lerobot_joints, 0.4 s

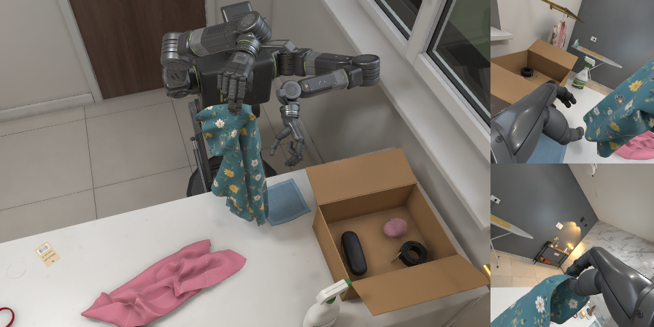R joints 155 4 -108 48 -109 93 -120, 561 -138 595, 50 -35 -79, 65 -45 61, 0, tips 14 37 125, 24 50 126, 7 51 127, -10 43 56, -22 42 51. L joints 120 39 -92 126 50 -74 150, 502 26 264, 45 -70 -55, -84 -54 0, 50, tips 15 -14 124, 24 -79 125, 6 -79 125, -10 -40 66, -21 -39 59. Torso joints 229. Camera 1321 -344 1401, -58 18 -80, 29 96 0
{"right_j1.pos": 155.3, "right_j2.pos": 3.5, "right_j3.pos": -108.5, "right_j4.pos": 48.3, "right_j5.pos": -109.0, "right_j6.pos": 93.0, "right_j7.pos": -119.8, "right_grip.pos": 0, "right_thumb_x.pos": 14.2, "right_thumb_y.pos": 36.6, "right_thumb_z.pos": 125.4, "right_index_x.pos": 24.4, "right_index_y.pos": 50.3, "right_index_z.pos": 125.5, "right_middle_x.pos": 7.2, "right_middle_y.pos": 51.1, "right_middle_z.pos": 127.3, "right_ring_x.pos": -10.0, "right_ring_y.pos": 43.2, "right_ring_z.pos": 55.9, "right_little_x.pos": -21.7, "right_little_y.pos": 41.7, "right_little_z.pos": 51.0, "left_j1.pos": 119.9, "left_j2.pos": 38.7, "left_j3.pos": -92.0, "left_j4.pos": 125.7, "left_j5.pos": 50.2, "left_j6.pos": -73.5, "left_j7.pos": 150.2, "left_grip.pos": 52, "left_thumb_x.pos": 14.9, "left_thumb_y.pos": -14.4, "left_thumb_z.pos": 124.2, "left_index_x.pos": 24.0, "left_index_y.pos": -79.0, "left_index_z.pos": 125.3, "left_middle_x.pos": 6.4, "left_middle_y.pos": -79.2, "left_middle_z.pos": 125.3, "left_ring_x.pos": -9.8, "left_ring_y.pos": -40.4, "left_ring_z.pos": 66.4, "left_little_x.pos": -21.5, "left_little_y.pos": -38.9, "left_little_z.pos": 59.4, "t1.pos": 229.1}

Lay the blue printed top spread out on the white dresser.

{"right_j1.pos": 155.3, "right_j2.pos": 3.5, "right_j3.pos": -108.5, "right_j4.pos": 48.3, "right_j5.pos": -109.0, "right_j6.pos": 93.0, "right_j7.pos": -119.9, "right_grip.pos": 0, "right_thumb_x.pos": 22.1, "right_thumb_y.pos": 83.7, "right_thumb_z.pos": 97.7, "right_index_x.pos": 17.0, "right_index_y.pos": 28.3, "right_index_z.pos": 113.3, "right_middle_x.pos": 3.3, "right_middle_y.pos": 26.7, "right_middle_z.pos": 110.7, "right_ring_x.pos": -10.1, "right_ring_y.pos": 43.5, "right_ring_z.pos": 55.6, "right_little_x.pos": -21.1, "right_little_y.pos": 40.9, "right_little_z.pos": 51.2, "left_j1.pos": 122.5, "left_j2.pos": 20.4, "left_j3.pos": -93.2, "left_j4.pos": 119.8, "left_j5.pos": 56.2, "left_j6.pos": -92.6, "left_j7.pos": 164.1, "left_grip.pos": 43, "left_thumb_x.pos": 15.0, "left_thumb_y.pos": -22.0, "left_thumb_z.pos": 124.2, "left_index_x.pos": 23.0, "left_index_y.pos": -75.9, "left_index_z.pos": 125.3, "left_middle_x.pos": 6.4, "left_middle_y.pos": -76.1, "left_middle_z.pos": 125.3, "left_ring_x.pos": -9.8, "left_ring_y.pos": -40.4, "left_ring_z.pos": 65.4, "left_little_x.pos": -21.6, "left_little_y.pos": -38.9, "left_little_z.pos": 59.9, "t1.pos": 229.1}
